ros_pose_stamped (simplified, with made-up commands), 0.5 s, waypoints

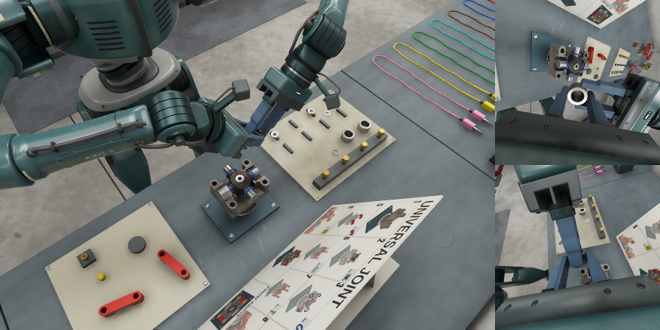R 447 53 209, 1 70 -71, 100 -1 0, 34. L 447 70 207, -1 -70 -71, -1 -71 70, 34. Base. Camera 761 -211 716, -43 35 -83, 62 78 1
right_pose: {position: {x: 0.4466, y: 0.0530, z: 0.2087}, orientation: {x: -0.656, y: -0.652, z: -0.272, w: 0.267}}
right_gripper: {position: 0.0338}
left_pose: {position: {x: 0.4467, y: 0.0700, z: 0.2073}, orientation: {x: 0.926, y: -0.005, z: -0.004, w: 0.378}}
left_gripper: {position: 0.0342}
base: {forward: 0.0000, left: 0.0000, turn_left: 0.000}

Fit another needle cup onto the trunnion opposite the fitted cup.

right_pose: {position: {x: 0.4469, y: 0.0532, z: 0.2089}, orientation: {x: -0.656, y: -0.652, z: -0.273, w: 0.266}}
right_gripper: {position: 0.0284}
left_pose: {position: {x: 0.4464, y: 0.0697, z: 0.2075}, orientation: {x: 0.926, y: -0.006, z: -0.004, w: 0.378}}
left_gripper: {position: 0.0458}
